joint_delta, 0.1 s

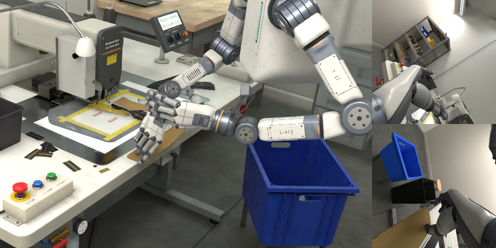R joints -1 27 -37 89 61 -27 -92, 374 -49 11, 54 7 -84, 4 99 10, 36, tips 15 11 124, 15 82 125, 6 44 75, -10 40 66, -21 39 59. L joints -39 31 -11 121 10 23 99, 329 95 281, 42 -90 13, -90 -43 -4, 96, tips 15 12 123, 21 -106 124, 4 -106 125, -13 -107 122, -28 -104 102. Torso joints 702. Camera 583 1324 813, -22 -87 -44, -98 20 9

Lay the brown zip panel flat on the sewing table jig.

R502494503499478486519501t500499500i500500500m501500500r500500500l501499501
